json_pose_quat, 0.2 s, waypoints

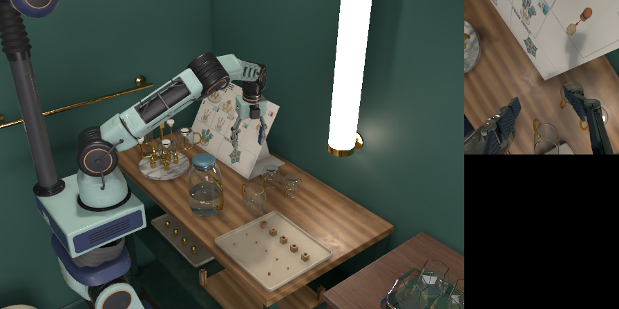R 628 111 976, 1 13 -99, 95 -31 -3, 86. Base. Camera -392 -1197 1894, 51 70 -51, 80 -59 -2
{"arm": {"position": [0.628, 0.111, 0.976], "rotation": [0.049, -0.809, -0.584, -0.042], "gripper": 0.086}, "base": [0.000, 0.000, 0.000]}

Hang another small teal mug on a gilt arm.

{"arm": {"position": [0.657, 0.054, 0.961], "rotation": [0.041, -0.846, -0.530, -0.048]}}
